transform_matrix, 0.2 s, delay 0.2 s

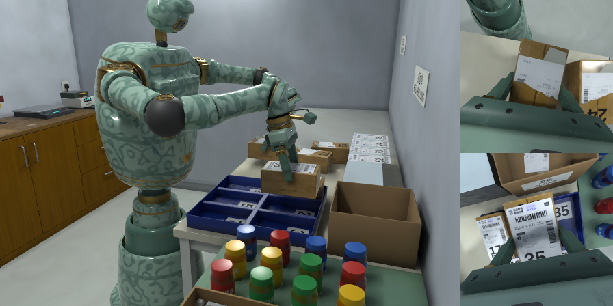R 571 -180 146, 25 1 -97, 1 -100 -1, 81. L 381 260 78, -41 2 -91, 6 100 0, 81. Base. Camera 753 -1065 475, -36 88 -30, 93 37 -2
right matrix: 0.967 0.014 0.254 0.571 0.012 -1.000 0.011 -0.180 0.255 -0.007 -0.967 0.146; gripper: 0.081
left matrix: -0.912 0.059 -0.406 0.381 0.053 0.998 0.025 0.260 0.406 0.001 -0.914 0.078; gripper: 0.081
base: 0.000 0.000 0.000

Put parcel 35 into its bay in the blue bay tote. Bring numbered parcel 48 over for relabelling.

right matrix: 0.967 0.014 0.255 0.572 0.012 -1.000 0.011 -0.235 0.255 -0.008 -0.967 0.142; gripper: 0.077
left matrix: -0.914 -0.049 -0.404 0.383 -0.046 0.999 -0.017 0.201 0.404 0.002 -0.915 0.079; gripper: 0.075
